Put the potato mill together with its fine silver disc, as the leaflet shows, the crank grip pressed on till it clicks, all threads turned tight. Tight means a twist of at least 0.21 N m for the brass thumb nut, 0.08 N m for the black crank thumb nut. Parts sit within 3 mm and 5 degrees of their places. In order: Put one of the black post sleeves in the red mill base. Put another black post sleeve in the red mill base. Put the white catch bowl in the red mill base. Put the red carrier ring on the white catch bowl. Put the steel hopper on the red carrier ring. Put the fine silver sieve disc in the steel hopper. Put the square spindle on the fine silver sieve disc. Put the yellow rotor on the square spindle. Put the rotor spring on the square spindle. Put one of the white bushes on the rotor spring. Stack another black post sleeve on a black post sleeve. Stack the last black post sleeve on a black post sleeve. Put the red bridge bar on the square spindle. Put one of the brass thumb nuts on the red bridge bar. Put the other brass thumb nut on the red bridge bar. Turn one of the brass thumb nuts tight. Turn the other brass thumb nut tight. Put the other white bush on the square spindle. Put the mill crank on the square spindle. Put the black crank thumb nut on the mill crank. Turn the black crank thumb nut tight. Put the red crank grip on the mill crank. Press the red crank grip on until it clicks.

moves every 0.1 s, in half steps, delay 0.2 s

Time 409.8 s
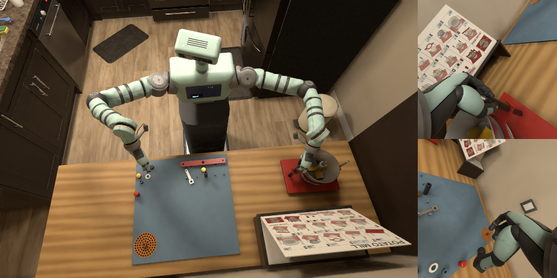C565 R428729326486599496551503414028t513512590i513567592m505536562e370709395 L607756333500600500518500598010t514475604i518452605m503451605e621728427

Li500499500m500499500
Lt500501500i500499500m500498500
Lt500502500i500498500m500497500
Lt500503500i500497500m500497500
Lt500508500i500489499m500490500
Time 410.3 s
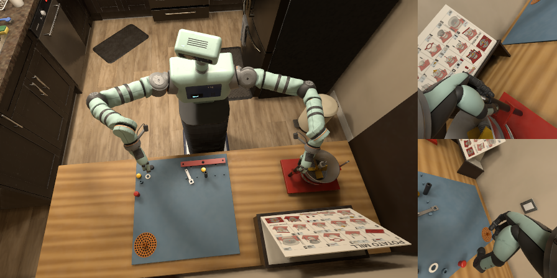C565 R428729326486599496551503414028t513512590i513567592m505536562e370709395 L607756333500600500519500598014t513476604i518450606m503450605e621728427

Lt500506501i500490500
Lt500503500
Lm500497500
hold
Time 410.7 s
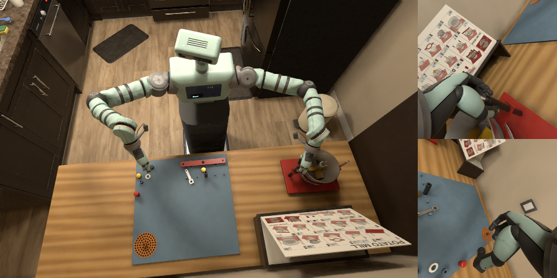C565 R428729326486599496551503414028t513512590i513567592m505536562e370709395 L607756333500600500518500598030t513483604i518440605m503440605e621728427

hold
L492492504
L480482503
L452484503500502500500
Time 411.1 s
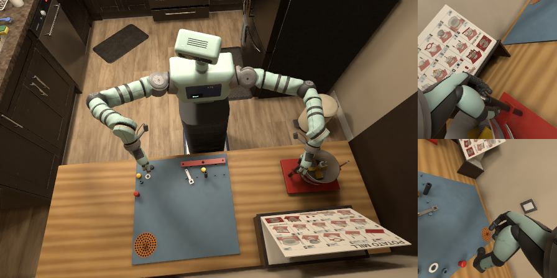C565 R428729326486599496551503414028t513512590i513567592m505536562e370709395 L606756333500600500519500598030t513482604i518439606m503439605e621728427

L418498502
L398510501500502500500
L392512501500504500500
L392512501
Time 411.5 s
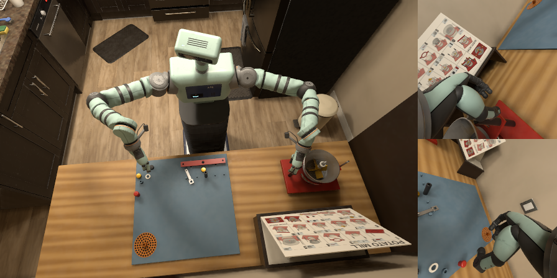C565 R428729326486599496551503414028t513512590i513567592m505536562e370709395 L588756333500600500520500598030t513482604i518439606m503439605e620728423

L392512503500502500500
L392512503500504500500
L394512503
L392512503498504502500
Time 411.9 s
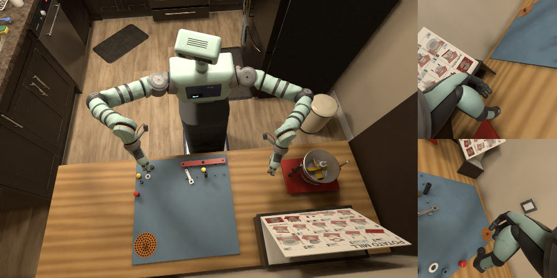C565 R428729326486599496551503414028t513512590i513567592m505536562e370709395 L564760333501600500522499597030t513482604i518439606m503439605e615731413

L392512501
L394514501500504502500
L394514503
L392512503500502500500e436520436
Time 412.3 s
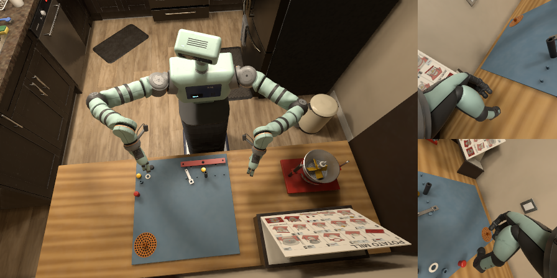C565 R428729326486599496551503414028t513512590i513567592m505536562e370709395 L540763333500600500525500597030t513482604i518439606m503439605e606734400

L392512503500504500500
L392512503
L394512501
L396512503498504502500
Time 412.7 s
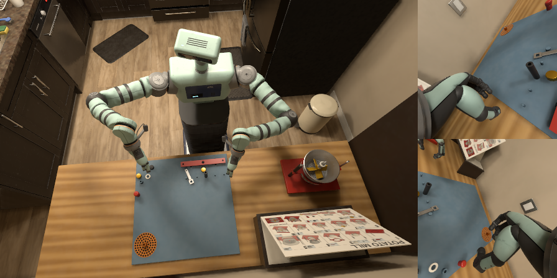C565 R428729326486599496551503414028t513512590i513567592m505536562e370709395 L515767333501600500526499596030t513482604i518439606m503439605e591737386

L398512503
L414514502500502502500
L444520503500502500500
L474518503
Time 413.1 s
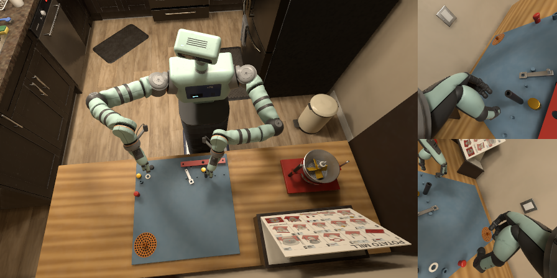C565 R427730326486599496551503414028t513512590i513567592m505536562e370709395 L495771333500600500528499596030t513482604i518439606m503439605e574739377

L494508504
hold
hold
hold
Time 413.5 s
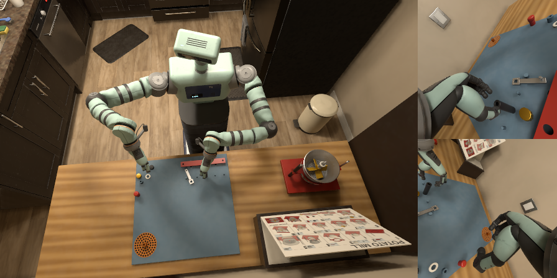C565 R428729326486599496551503414028t513512590i513567592m505536562e370709395 L493773333500600500529500596030t513482604i518439606m503439605e570740377

hold
hold
L504496502
hold
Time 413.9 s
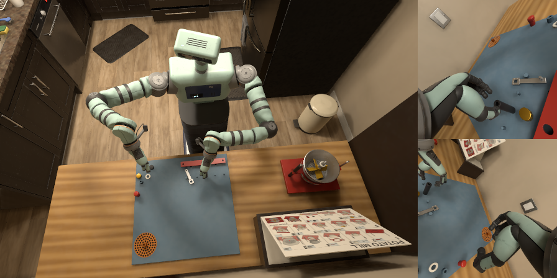C565 R427730326487599496551503414028t513512590i513567592m505536562e370709395 L493773333500600500529500596030t513482604i518439606m503439605e570740377

hold
hold
L504508502
L504520502
L502526502500500502500
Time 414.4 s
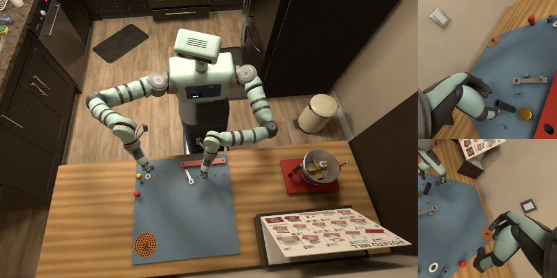C565 R427729326487599496551503414028t513512590i513567592m505536562e370709395 L493774333500600500529500596030t513482604i518439606m503439605e571741377

L502530502
L502526502
L502518502
L502506502
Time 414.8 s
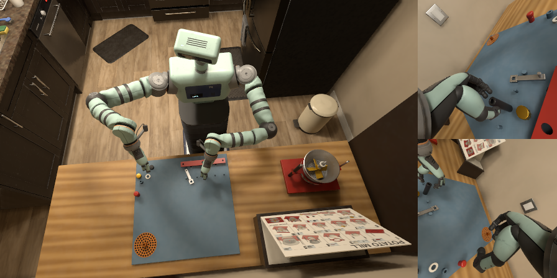C565 R428730326486599496551503414028t513512590i513567592m505536562e370709395 L493780333500600500529500596030t513482604i518439606m503439605e571745378

hold
hold
Lt499496501i500506500m500505500
hold
Li500506500m500505500
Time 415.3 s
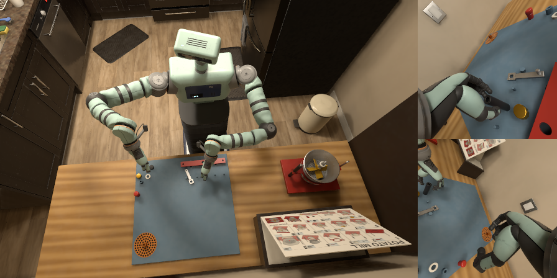C565 R427729326487599496551503414028t513512590i513567592m505536562e370709395 L493781333500600500529500596030t513482604i518439606m503439605e571746378

Lt500495500i500506500m500505500
Lt500494500i500506500m500505500
Li500506500m500505500
Lt500494500i500507500m500505500
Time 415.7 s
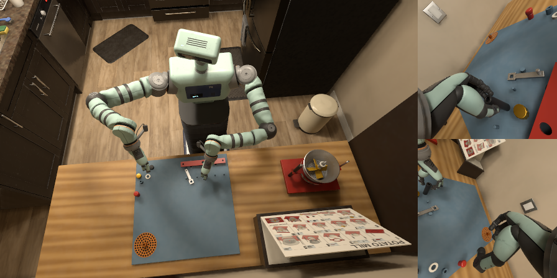C565 R427730326487599496551503414028t513512590i513567592m505536562e370709395 L493781333500600500529500596016t513476605i518448606m503447605e571746378

Lt500499500i500504500m500505500
Lt500495498i499503498m500501499
Lt501490496i499505497m500501498
Lt502485495i499507497m500502498
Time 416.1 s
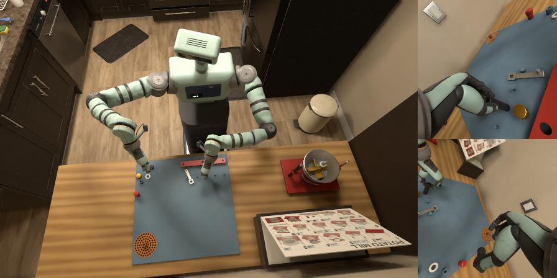C565 R427729326487599496551503414028t513512590i513567592m505536562e370709395 L493781333500600500529500596011t512475605i518452606m503450606e571746378

Li499508497m500504498
L502488504
L502470504t501488497i499509497
L502448502
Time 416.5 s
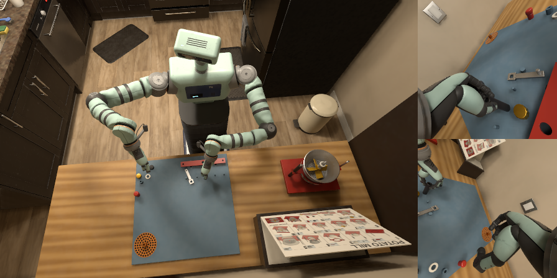C565 R427730326487599496551503414028t513512590i513567592m505536562e370709395 L493781333500600500529500596010t513472604i517451605m503449605e571746378

L502432502
L502416502
L502402502
L512396502
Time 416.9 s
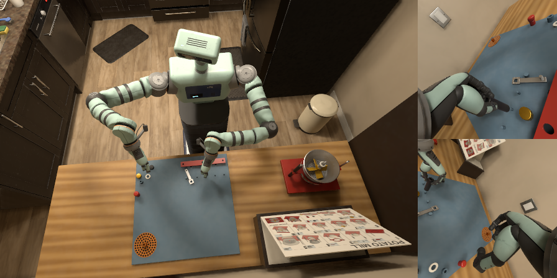C565 R427729326486599496551503414028t513512590i513567592m505536562e370709395 L493769333500600500529500596010t513473605i517451606m503449605e571737376

L528398503500496500500e510442502
L552414503500492500500
L580440506500488500500
L598462507500486500500
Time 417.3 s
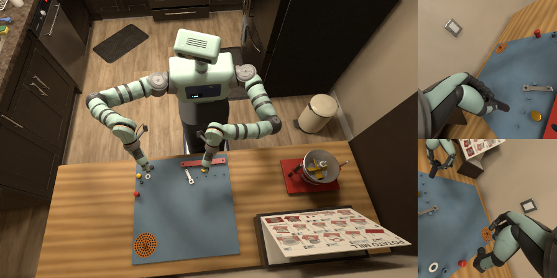C565 R427729326487599496551503414028t513512590i513567592m505536562e370708395 L497748333500600500527500596010t513473605i517451606m503449605e574723377

L604472505500484500500
L606478505500484498500
L604482505502484498500t500488496e563496544
L604480505502484500500e559502546
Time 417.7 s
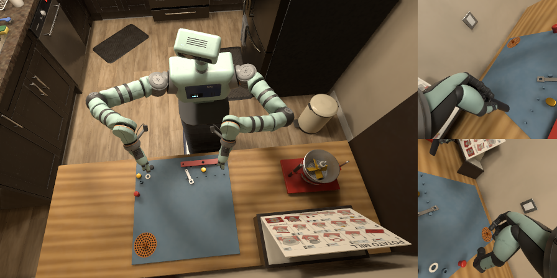C565 R428729326487599496551503414028t513512590i513567592m505536562e370708395 L518740333499600500516501599010t513473605i517451606m503449605e590719386

L606480505500484500500
L606480505500484498500
L604480505500484498500
L604480505500484498500
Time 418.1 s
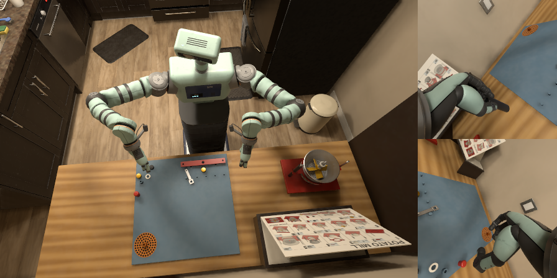C565 R428729326487599496551503414028t513512590i513567592m505536562e370709395 L544736334499600500503500600009t512473604i517452606m503449605e603718397

L604480507500484498500
L602480505500484500500
L604480505500484500500
L604480505500484498500e521502539
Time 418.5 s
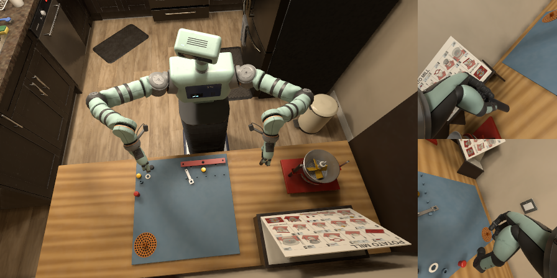C565 R428729326487599496551503414028t513512590i513567592m505536562e370709395 L565732335500600500492500600009t512473604i517452606m503449605e612716410

L604480505500484498500e517500534
L602480505500484500500
L602480507500484500500
L602480507500484498500
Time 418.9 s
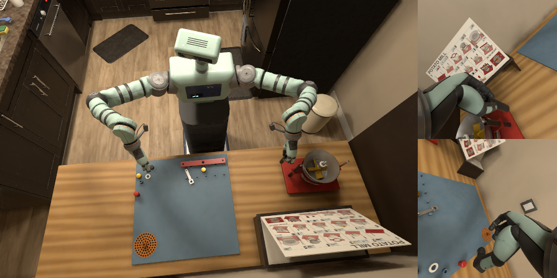C565 R428729326486599496551503414028t513512590i513567592m505536562e370709395 L588728335499600500480500598009t512473604i517452606m503449605e617715419

L604480505500484498500
L602480505500484498500
L602478505500484498500
L602478505498484498500
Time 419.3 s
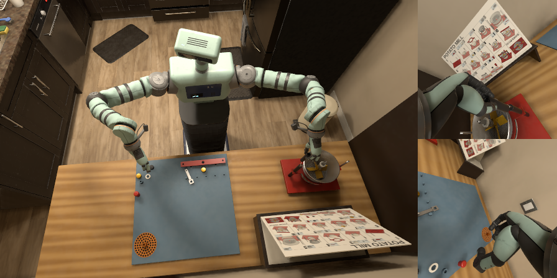C565 R428729326486599496551503414028t513512590i513567592m505536562e370709395 L614724336499600500467499594009t512473604i517452606m503449605e618713423

L602480505498484498500
L602480505500484498500
L602478503500484498500
L602478503500484498500
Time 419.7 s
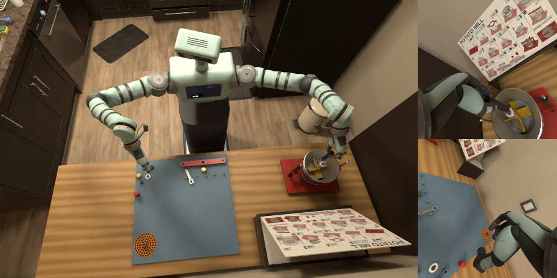C565 R428729326486599496551503414028t513512590i513567592m505536562e370709395 L634721337499600500457500590009t512473604i517452606m503449605e617713421

L602480503500484496500
L584498502500486496500
L556532503500488496500
L532548503
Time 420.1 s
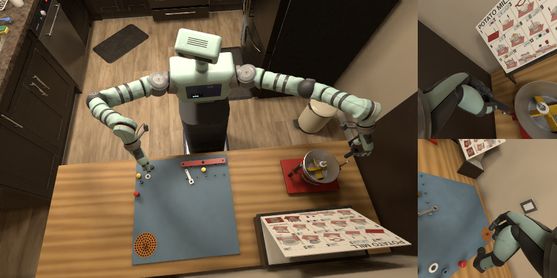C565 R428729326486599496551503414028t513512590i513567592m505536562e370709395 L657718337499600500447499585009t512473604i517452606m503449605e611708411

L514548502
L502534502
L496514502
hold
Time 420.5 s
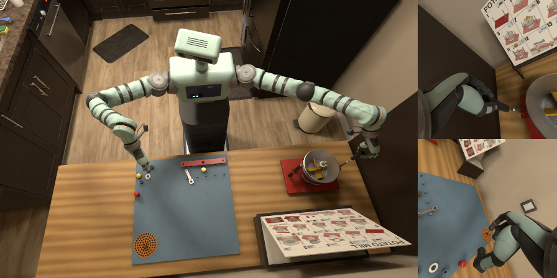C565 R428729326486599496551503414028t513512590i513567592m505536562e370709395 L664728338500600501444500583009t512473604i517452606m503449605e614714413

hold
hold
hold
hold
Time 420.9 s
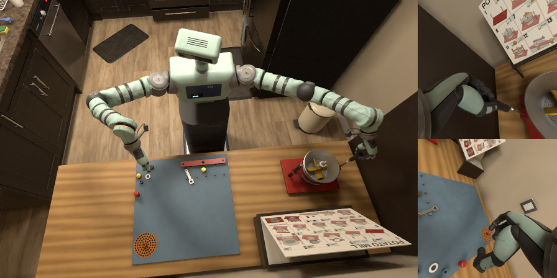C565 R428729326486599496551503414028t513512590i513567592m505536562e370709395 L663729337500600500444500583009t512473604i517452606m503449605e614714413

L496496504
hold
hold
hold
L494504502
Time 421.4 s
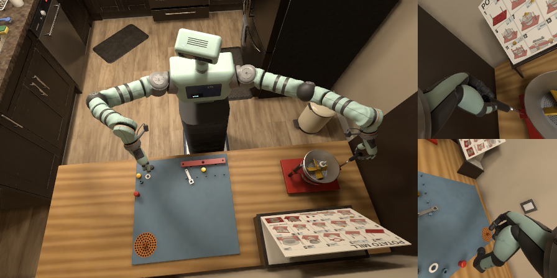C565 R428729326486599496551503414028t513512590i513567592m505536562e370709395 L663729337500600500444500583009t512473604i517452606m503449605e614714413

L492512500498500502500
L496510500
L498508502500500500500
L496506502
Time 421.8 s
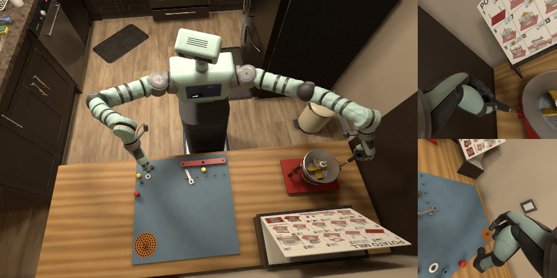C565 R428729326486599496551503414028t513512590i513567592m505536562e370709395 L663732337500600500444500583009t512473604i517452606m503449605e615716415

L498506504
L498506504
L498504502
L498502502
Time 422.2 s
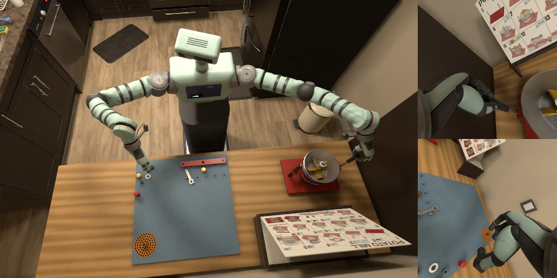C565 R428729326486599496551503414028t513512590i513567592m505536562e370709395 L662733337500600500444500583009t512473604i517452606m503449605e616717415

hold
hold
hold
L498502504
L498512504
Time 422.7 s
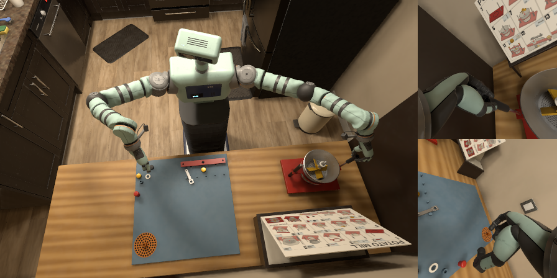C565 R428729326486599496551503414028t513512590i513567592m505536562e370709395 L662734337500600500444500583009t512473604i517452606m503449605e616717416

L498524504
L498536504
L498546504
L498552504
